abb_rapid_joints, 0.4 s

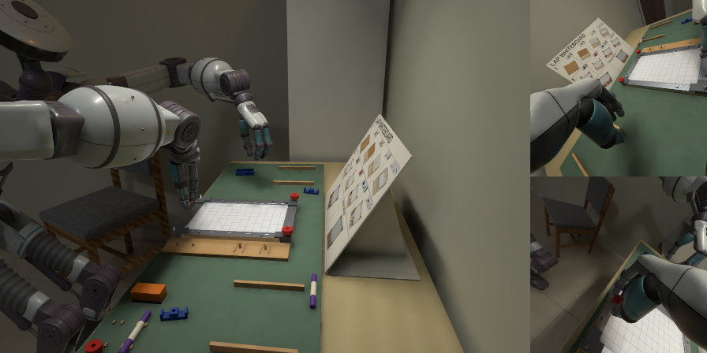R joints 140 47 -106 120 117 -50 -37, 571 -33 866, -2 -2 -100, -16 99 -2, 16, tips 21 39 153, 34 75 154, 9 74 155. L joints 148 68 -110 116 92 -50 8, 704 262 907, -1 0 -100, -77 64 0, 28, tips 22 -34 153, 34 -82 154, 9 -82 154. Torso joints 281. Base. Camera 933 -871 1242, -16 93 -34, 99 16 -4
T_ROB_R: MoveAbsJ [140.1,47.3,-106.3,120.5,117.0,-50.1,-36.9], vmax, fine, tool0;
T_ROB_R: g_MoveTo 15.6;
T_ROB_R: Set_thumb [21.3,38.6,153.3];
T_ROB_R: Set_index [33.5,74.9,154.5];
T_ROB_R: Set_middle [8.6,74.2,154.6];
T_ROB_L: MoveAbsJ [147.5,68.3,-110.2,115.7,92.4,-49.9,7.9], vmax, fine, tool0;
T_ROB_L: g_MoveTo 27.7;
T_ROB_L: Set_thumb [21.5,-33.9,153.3];
T_ROB_L: Set_index [33.5,-81.6,154.4];
T_ROB_L: Set_middle [8.7,-82.3,154.4];
Set_torso [280.9];
Set_base [0.0,0.0,0.0];

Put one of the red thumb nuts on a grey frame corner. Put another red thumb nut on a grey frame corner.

T_ROB_R: MoveAbsJ [147.5,36.4,-114.0,124.8,93.2,-34.8,8.1], vmax, fine, tool0;
T_ROB_R: g_MoveTo 1.1;
T_ROB_R: Set_thumb [22.0,46.6,151.2];
T_ROB_R: Set_index [32.7,70.3,153.0];
T_ROB_R: Set_middle [8.4,69.6,152.9];
T_ROB_L: MoveAbsJ [147.6,68.4,-110.2,115.8,92.4,-49.9,7.9], vmax, fine, tool0;
T_ROB_L: g_MoveTo 27.8;
T_ROB_L: Set_thumb [21.7,-33.7,153.3];
T_ROB_L: Set_index [33.3,-81.8,154.9];
T_ROB_L: Set_middle [8.7,-82.9,154.4];
